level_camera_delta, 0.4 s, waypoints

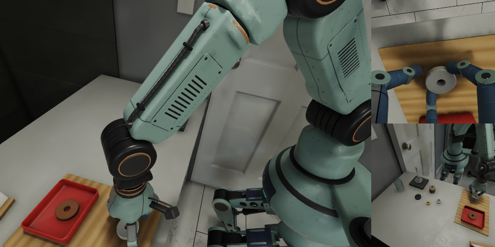R -61 488 219, 0 100 -1, -77 -1 -64, 47, tips 0 -28 144, 30 14 145, -30 13 145. Base. Camera 521, 8 62 78, 99 -13 0

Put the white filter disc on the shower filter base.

R504404519500499500485t500500500i491498498m509499497 B500500500
